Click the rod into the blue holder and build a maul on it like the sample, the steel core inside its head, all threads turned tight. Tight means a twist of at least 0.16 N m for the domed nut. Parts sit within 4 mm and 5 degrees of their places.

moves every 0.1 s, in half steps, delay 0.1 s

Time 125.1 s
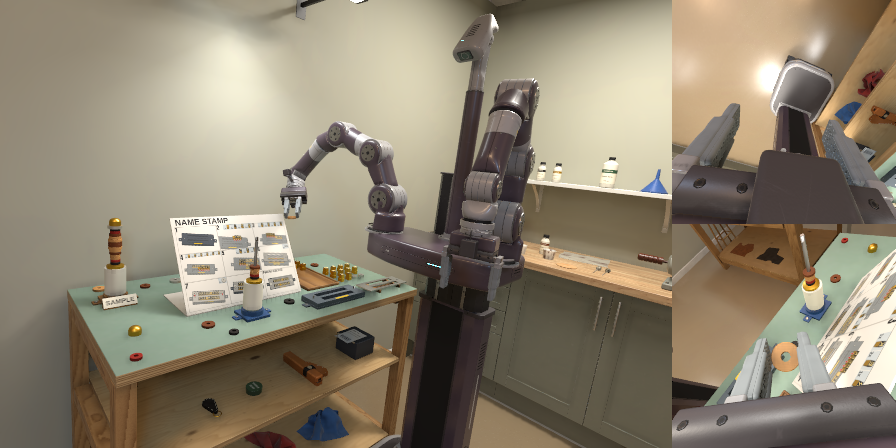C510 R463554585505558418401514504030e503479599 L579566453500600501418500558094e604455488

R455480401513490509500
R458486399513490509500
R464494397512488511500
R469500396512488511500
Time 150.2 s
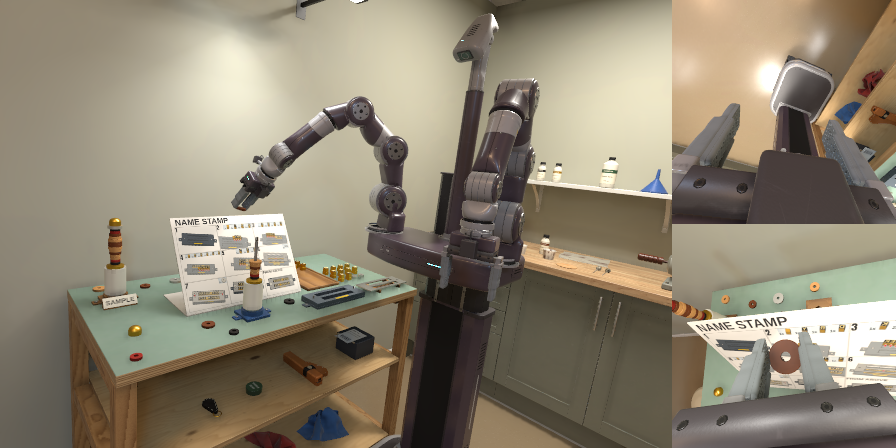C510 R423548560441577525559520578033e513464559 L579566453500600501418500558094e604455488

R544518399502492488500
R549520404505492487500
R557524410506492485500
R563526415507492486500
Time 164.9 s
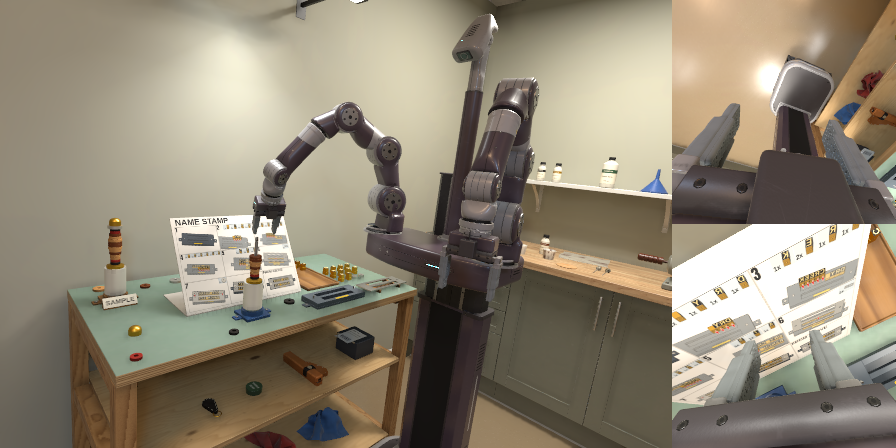C510 R443567565480588543590499543055e503469553 L577566451500600500418500558094e601455485

B535500500
B541500501
B546500501
B550500500
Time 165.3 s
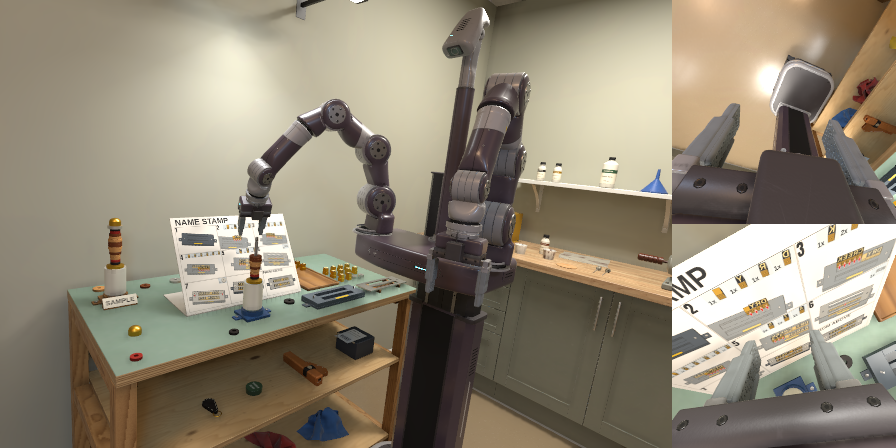C510 R433568555480588543590499544055e492469543 L566566441500600501418500557094e591455475

B555501500
B560501501
B564500501
B567500500
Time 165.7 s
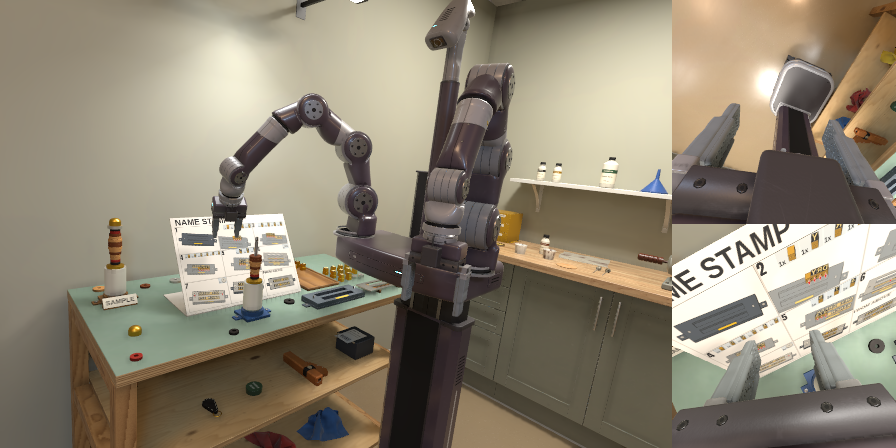C510 R416568539480588543590499544055e476469527 L550566425500600501418500557094e574455460

B569500500
B571500501
B572500501
B573501500
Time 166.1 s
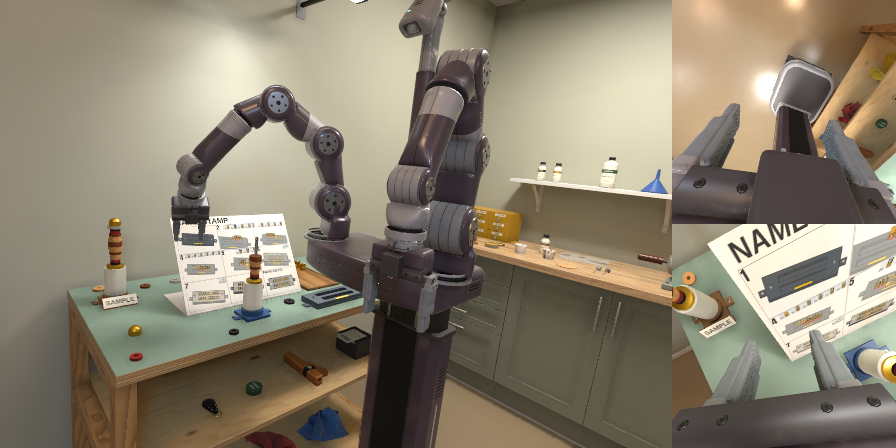C510 R395568518480588543590498544055e455469507 L529566405500600501418500557094e553455440

B574501500
B573500501
B573500501
B570500500
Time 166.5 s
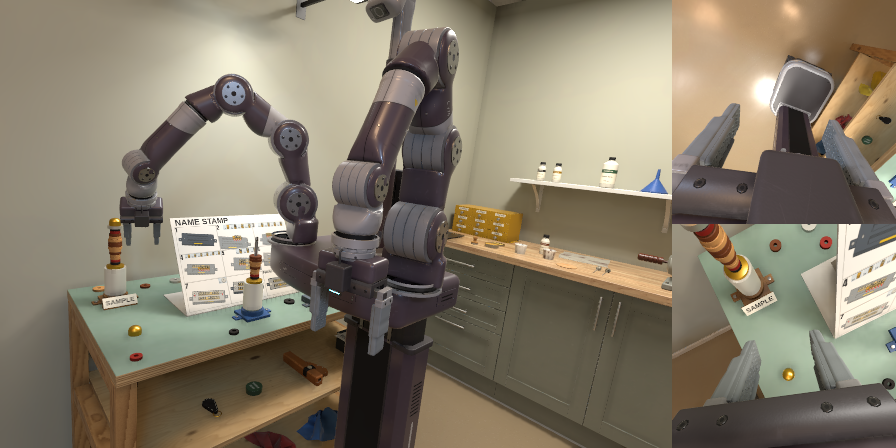C510 R372568497480588543590499544055e432469485 L507566383500600501418500557094e531455418

B569500500
B566500501
B563501501
B558501500
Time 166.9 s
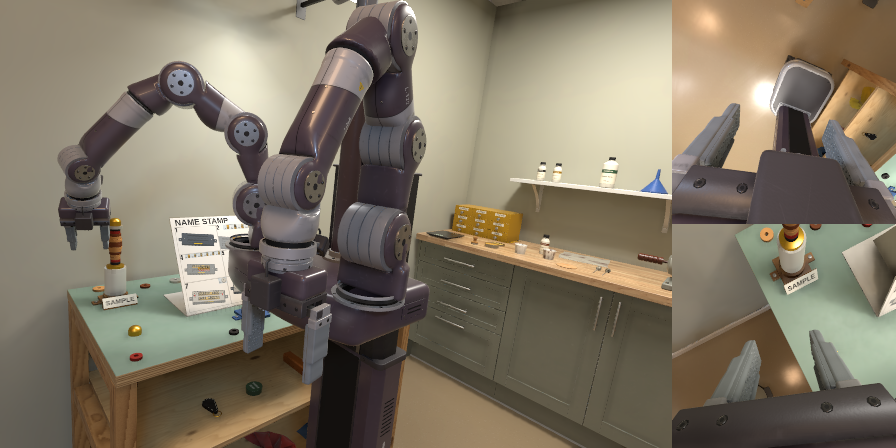C510 R351568476480588543590498544055e411469465 L485566363500600501418500557094e510455398

B555500500
B549500501
B545500501
B539500500
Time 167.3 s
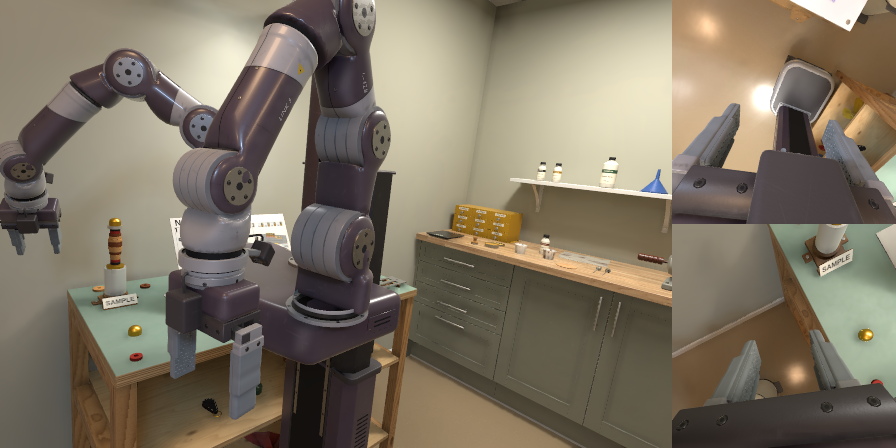C510 R334568459480588543590498544055e395469449 L469566346500600501418500557094e494455382

B533500500
B528500500
B521500500
B514500500
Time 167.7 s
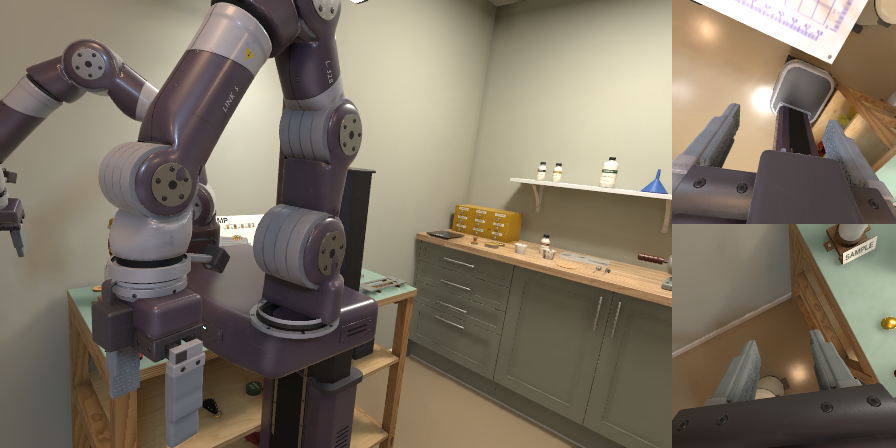C510 R323568449480588543590498544055e384469438 L458566336500600501418500557094e483455372

B508500500
hold
hold
hold
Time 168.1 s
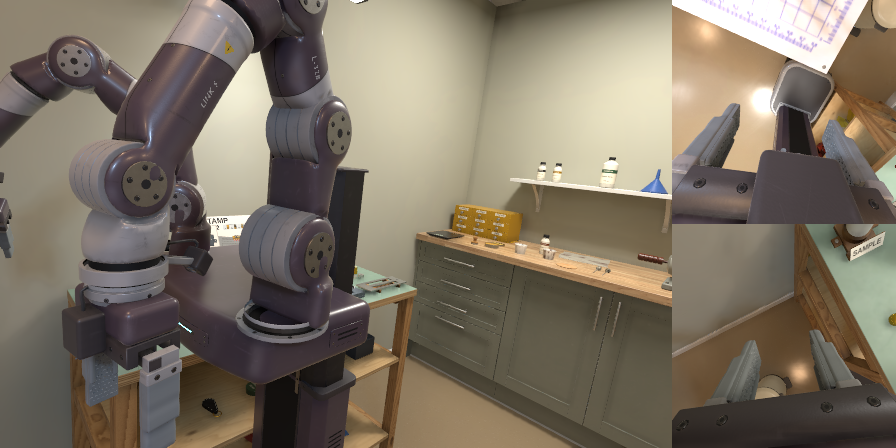C510 R321568447480588543590498544055e381469435 L455566334500600501418500557094e480455369

hold
hold
hold
hold
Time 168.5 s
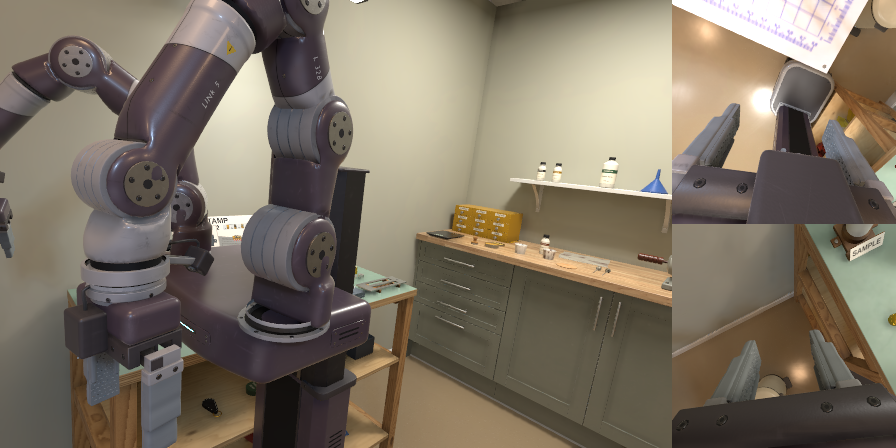C510 R321568447480588543590498544055e381469435 L455566334500600501418500557094e480455369

hold
R500508522501506498500
R495520545503512495500
R491530568504520493500
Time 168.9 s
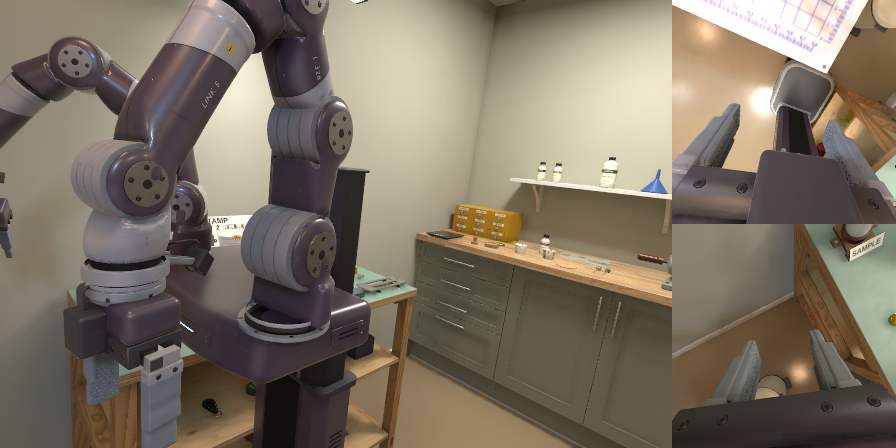C510 R321568448481588544590498543055e380470436 L456566334500600501418500557094e480455369

R489536585505524491500
R489542594504526493500
R492544597505526496500
R494542601505526496500
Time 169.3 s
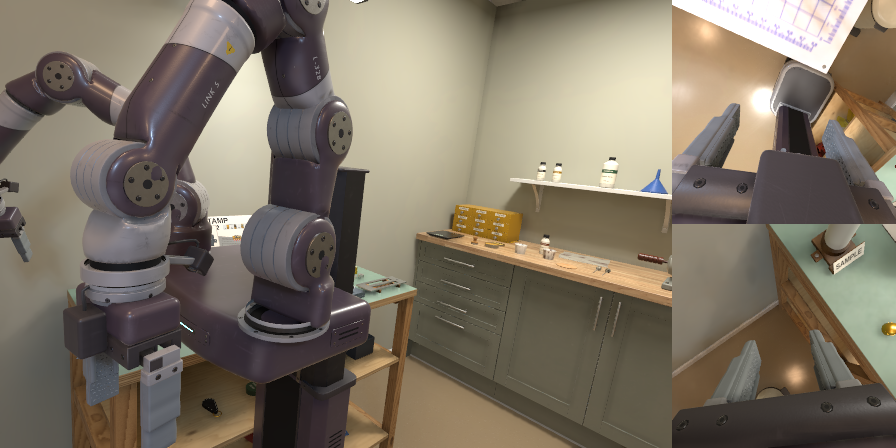C510 R318576465494588548596491528055e370477442 L455566334500600501418500557094e480455369

R494542601502526496500
R494542601503524499500
R494540601502524501500
R495540599501522503500
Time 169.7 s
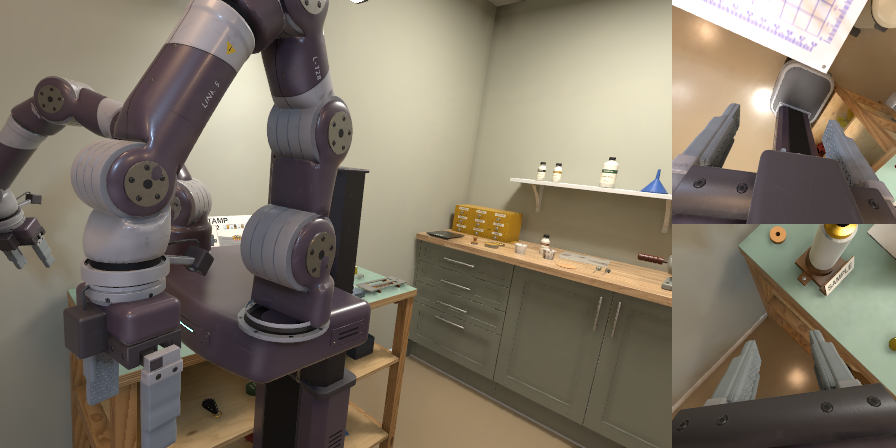C510 R316586486506587549599488509055e361486453 L455566334500600501418500557094e480455369

R497540600502520505500
R499540601503520506500
R500540599503520508500
R501540600503518508500
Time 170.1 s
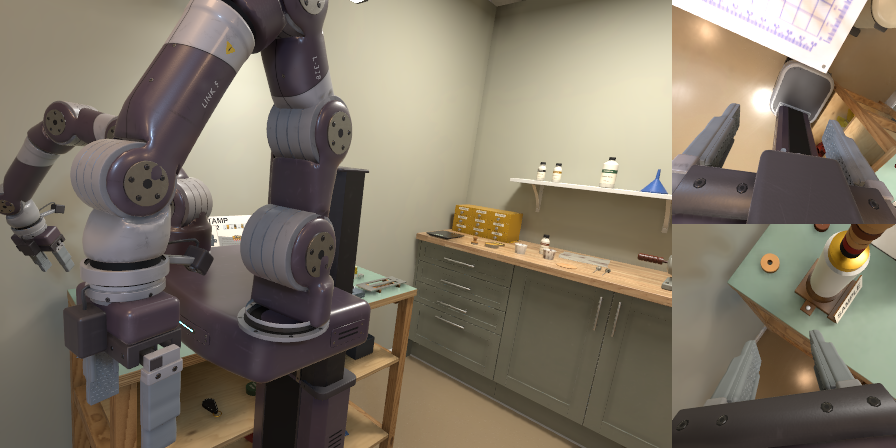C510 R315595507512587548599490493055e357497465 L455566334500600501418500557094e480455369

R504540599505516507500
R508542601507514508500
R509542598507514508500
R514540589507512508500
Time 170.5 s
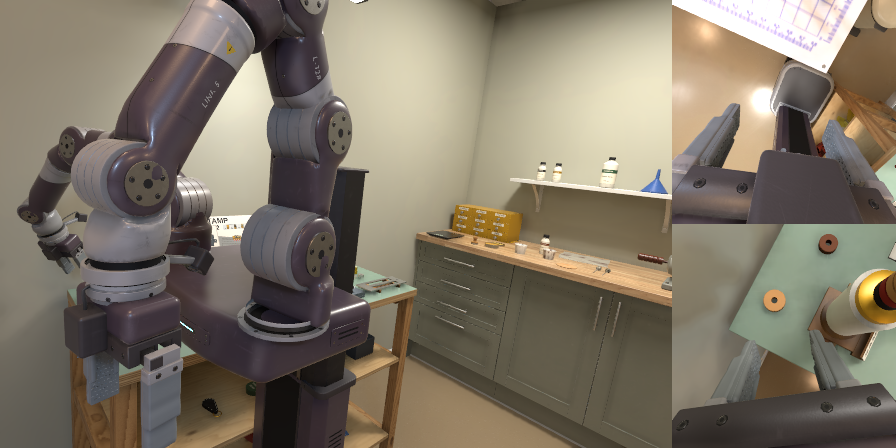C510 R315604528514587548598495480055e355509478 L455566334500600501418500557094e480455369

R516536576506510506500
R517530559507508504500
R512520542505506503500
R508510523
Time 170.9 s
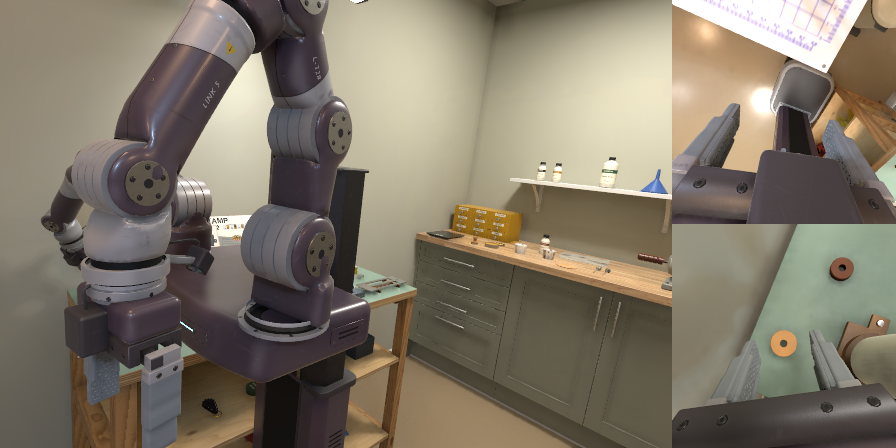C510 R318612545516585550596499472055e356520487 L455566334500600501418500557094e480455369

hold
hold
hold
hold
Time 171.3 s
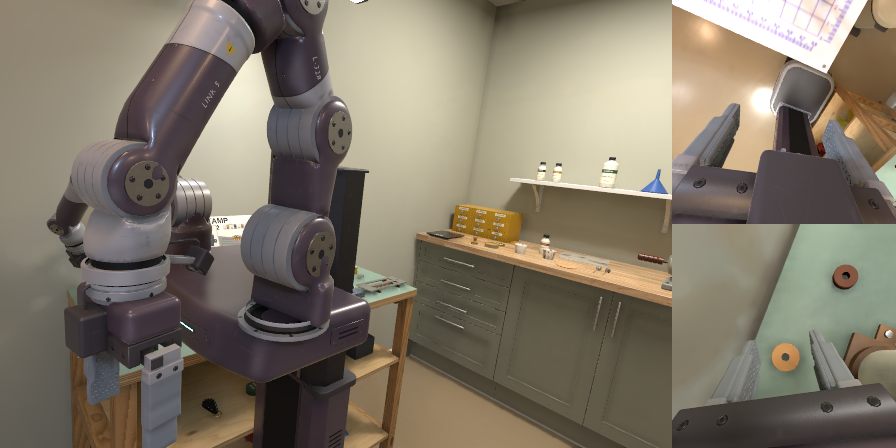C510 R319614548516585550596500471055e357523489 L455566334500600501418500557094e480455369

hold
R501498498
hold
R502496496
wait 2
R498518499
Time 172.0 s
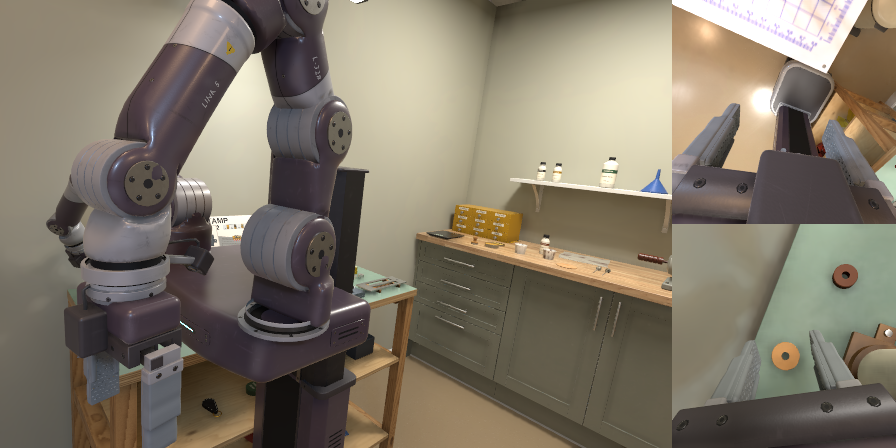C510 R319614547515585550596500471055e357522488 L455566334500600501418500557094e480455369

R496536500
R496540500
R498534499
R501520498
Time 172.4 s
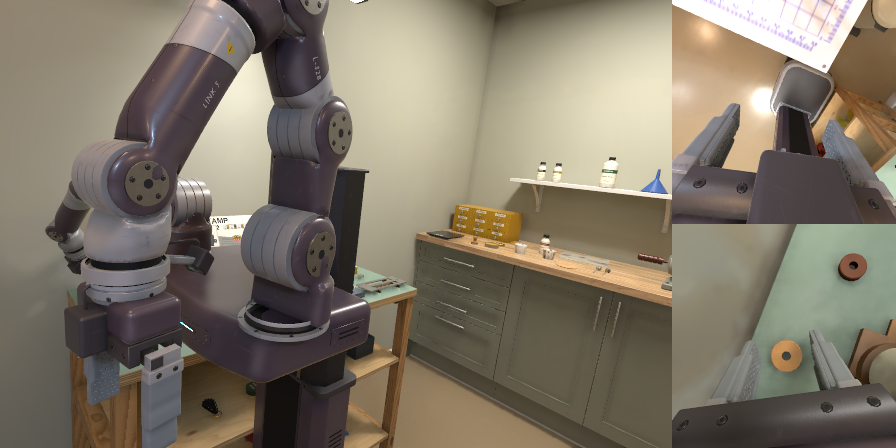C510 R318620547516585550596499471055e356529489 L455566334500600501418500557094e480455369

hold
R503498499502500501460
R503498499500500500460
R503498499500500500460
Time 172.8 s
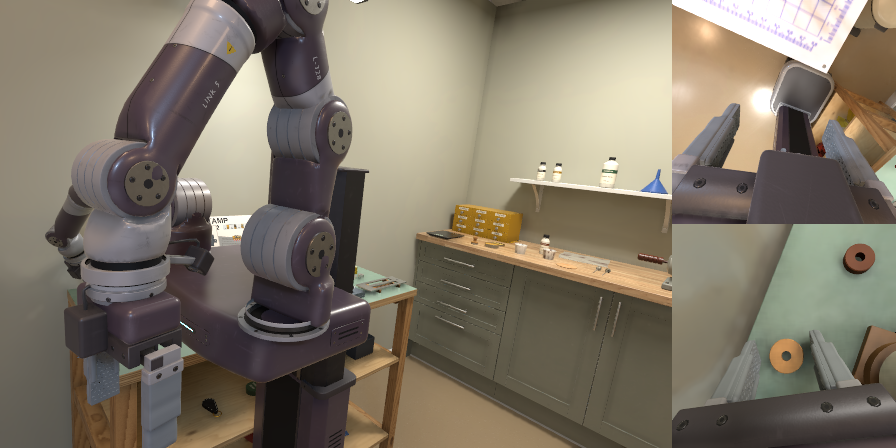C510 R318622547515585551596500471043e356531488 L456566334500600501418500557094e480455369

R502498501500500500490
R501494498500500500490
R501476494499500502490
R497458485
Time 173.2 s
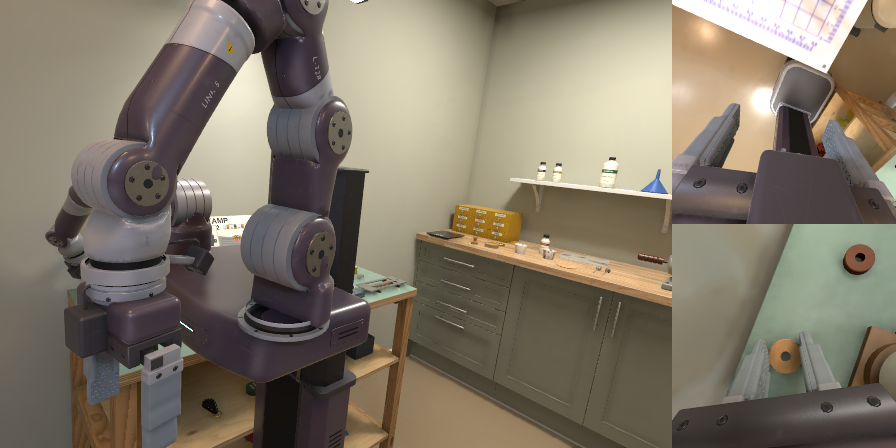C510 R318622547516585551596500471034e356531488 L455566334500600501418500557094e480455369

R490452459496502503500
R487460430495506502500
R492466408495508502500
R506472395493510501500
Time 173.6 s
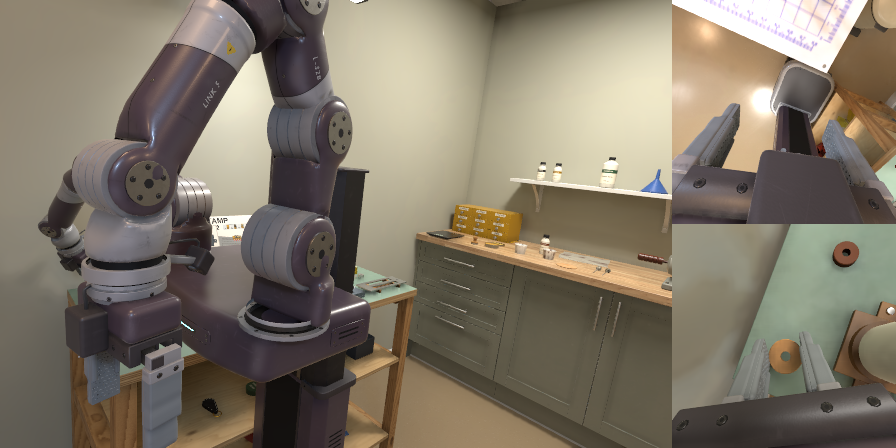C510 R316614540514586549595501470034e355521484 L456566334500600501418500557094e480455369

R530476396495512497500
R555478405494516494500
R580476422497518492500
R595474439498520490500
